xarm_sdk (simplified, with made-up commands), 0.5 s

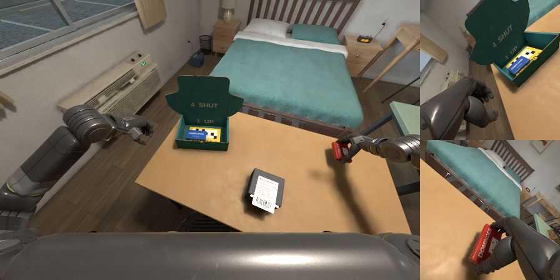R 389 -594 864, 0 -1 -100, 95 -32 0, 91, tips 16 -5 125, 20 103 125, 4 101 126, -12 100 121, -28 97 106. L 393 248 964, 1 1 -100, -97 26 -1, 26, tips 15 -27 124, 21 -68 125, 4 -67 125, -12 -68 121, -27 -70 109. Base. Head 0 54. Camera 71 -1 1410, 57 0 -82, 0 -100 0
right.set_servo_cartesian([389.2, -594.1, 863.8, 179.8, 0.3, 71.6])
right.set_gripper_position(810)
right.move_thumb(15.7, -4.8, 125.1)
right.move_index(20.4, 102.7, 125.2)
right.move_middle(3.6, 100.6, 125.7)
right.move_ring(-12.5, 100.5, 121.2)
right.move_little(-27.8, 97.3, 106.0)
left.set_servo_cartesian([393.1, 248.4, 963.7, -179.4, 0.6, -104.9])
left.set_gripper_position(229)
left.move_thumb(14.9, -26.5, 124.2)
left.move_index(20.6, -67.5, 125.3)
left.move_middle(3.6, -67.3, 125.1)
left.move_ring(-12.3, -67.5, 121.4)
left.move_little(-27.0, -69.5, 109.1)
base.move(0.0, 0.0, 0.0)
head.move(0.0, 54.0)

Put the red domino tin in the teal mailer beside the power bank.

right.set_servo_cartesian([420.5, -447.5, 873.0, 180.0, -0.1, 77.2])
right.set_gripper_position(679)
right.move_thumb(14.7, 43.2, 123.0)
right.move_index(19.6, 72.0, 129.1)
right.move_middle(4.0, 88.3, 125.8)
right.move_ring(-12.5, 90.5, 123.2)
right.move_little(-27.9, 97.4, 106.3)
left.set_servo_cartesian([393.6, 248.2, 963.6, -179.4, 0.6, -104.9])
left.set_gripper_position(227)
left.move_thumb(15.2, -27.3, 124.4)
left.move_middle(3.6, -67.2, 125.1)
left.move_ring(-12.3, -67.6, 121.4)
left.move_little(-27.1, -69.2, 109.1)
base.move(0.1, 0.1, 0.0)
